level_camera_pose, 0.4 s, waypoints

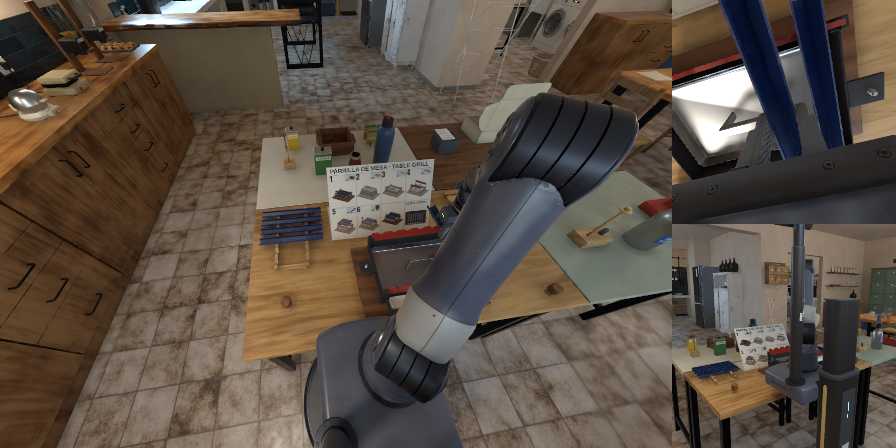R 362 595 422, 0 100 1, 99 0 15, 28. Base. Head -8 52. Camera 793, 0 79 61, 100 0 0
R590649356500600501599500515028 B500500500 E500500

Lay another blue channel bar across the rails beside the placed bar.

R591651350500600501599500515000
